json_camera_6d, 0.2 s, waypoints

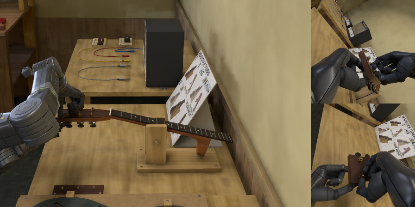R -293 44 1605, -2 92 38, 46 -33 82, 7, tips 17 32 106, 18 63 108, 6 43 74, -10 40 66, -22 39 59. L -307 62 1615, 97 -26 -4, 6 38 -92, 5, tips 14 -32 124, 16 -59 125, 7 -45 63, -10 -43 56, -22 -42 51. Base. Camera 865, 2 -92 -39
{"right": {"position": [-0.293, 0.044, 1.605], "rotation": [-0.888, -0.190, 0.418, 0.459, -0.330, 0.825], "gripper": 0.007, "thumb": [0.017, 0.032, 0.106], "index": [0.018, 0.063, 0.108], "middle": [0.006, 0.043, 0.074], "ring": [-0.010, 0.040, 0.066], "little": [-0.022, 0.039, 0.059]}, "left": {"position": [-0.307, 0.062, 1.615], "rotation": [-0.255, -0.890, -0.378, 0.061, 0.375, -0.925], "gripper": 0.005, "thumb": [0.014, -0.032, 0.124], "index": [0.016, -0.059, 0.125], "middle": [0.007, -0.045, 0.063], "ring": [-0.010, -0.043, 0.056], "little": [-0.022, -0.042, 0.051]}, "base": [0.000, 0.000, 0.000]}

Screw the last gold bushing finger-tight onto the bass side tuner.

{"right": {"position": [-0.293, 0.043, 1.607], "rotation": [-1.000, -0.010, -0.022, -0.016, -0.389, 0.921], "gripper": 0.006, "thumb": [0.017, 0.031, 0.106], "index": [0.019, 0.063, 0.108], "middle": [0.006, 0.043, 0.074], "ring": [-0.010, 0.040, 0.066], "little": [-0.022, 0.039, 0.059]}, "left": {"position": [-0.307, 0.060, 1.614], "rotation": [-0.258, -0.888, -0.381, 0.062, 0.379, -0.923], "gripper": 0.000, "thumb": [0.018, -0.050, 0.118], "index": [0.019, -0.040, 0.118], "middle": [0.007, -0.045, 0.063], "ring": [-0.011, -0.043, 0.056], "little": [-0.022, -0.042, 0.051]}, "base": [0.000, 0.000, 0.000]}
